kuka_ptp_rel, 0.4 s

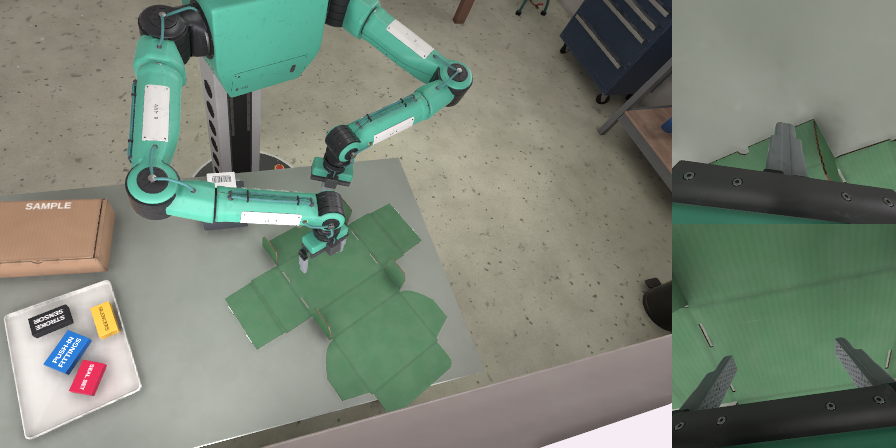R joints 80 29 -92 91 75 -80 61, 636 -104 53, 11 1 -99, -6 100 1, 110. L joints 83 24 -99 114 79 -76 55, 464 8 61, 1 -11 -99, 59 81 -8, 0. Torso joints 661. Base. Camera 976 -491 1058, -35 40 -85, 54 82 17

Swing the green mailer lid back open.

R: PTP_REL {A1 -1.89, A2 -3.29, A3 -0.85, A4 -4.72, A5 -2.47, A6 2.07, A7 -0.54}
L: PTP_REL {A1 1.56, A2 0.99, A3 -1.84, A4 1.06, A5 0.64, A6 0.88, A7 -16.19}
L: GRIP(0.3)
